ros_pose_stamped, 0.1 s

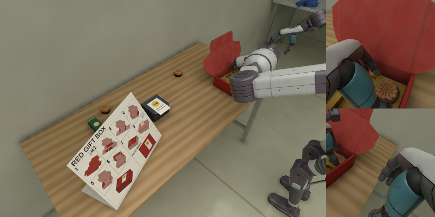R 564 -273 954, 6 19 -98, 99 12 8, 70, tips 21 13 153, 30 103 155, 6 104 155. L 692 -49 850, 28 -33 -90, -76 -65 0, 38, tips 21 -18 153, 21 -97 155, 9 -55 79. Base. Camera 188 1099 1697, 52 -46 -72, -69 -72 -4
right_pose: {position: {x: 0.5639, y: -0.2728, z: 0.9535}, orientation: {x: -0.659, y: -0.746, z: -0.090, w: 0.039}}
right_gripper: {position: 0.0704}
right_thumb: {thumb_x: 0.0213, thumb_y: 0.0129, thumb_z: 0.1531}
right_index: {index_x: 0.0298, index_y: 0.1035, index_z: 0.1549}
right_middle: {middle_x: 0.0056, middle_y: 0.1038, middle_z: 0.1547}
left_pose: {position: {x: 0.6915, y: -0.0487, z: 0.8498}, orientation: {x: 0.886, y: -0.408, z: 0.199, w: 0.093}}
left_gripper: {position: 0.0377}
left_thumb: {thumb_x: 0.0215, thumb_y: -0.0182, thumb_z: 0.1532}
left_index: {index_x: 0.0213, index_y: -0.0975, index_z: 0.1545}
left_middle: {middle_x: 0.0088, middle_y: -0.0552, middle_z: 0.0788}
base: {forward: 0.0000, left: 0.0000, turn_left: 0.000}

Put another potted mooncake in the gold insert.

right_pose: {position: {x: 0.5636, y: -0.2731, z: 0.9531}, orientation: {x: -0.659, y: -0.746, z: -0.090, w: 0.039}}
right_gripper: {position: 0.0707}
right_thumb: {thumb_x: 0.0214, thumb_y: 0.0126, thumb_z: 0.1531}
right_index: {index_x: 0.0298, index_y: 0.1036, index_z: 0.1549}
right_middle: {middle_x: 0.0056, middle_y: 0.1039, middle_z: 0.1547}
left_pose: {position: {x: 0.6785, y: -0.0326, z: 0.8887}, orientation: {x: 0.887, y: -0.408, z: 0.197, w: 0.093}}
left_gripper: {position: 0.0373}
left_thumb: {thumb_x: 0.0215, thumb_y: -0.0176, thumb_z: 0.1532}
left_index: {index_x: 0.0213, index_y: -0.0980, index_z: 0.1545}
left_middle: {middle_x: 0.0088, middle_y: -0.0532, middle_z: 0.0878}
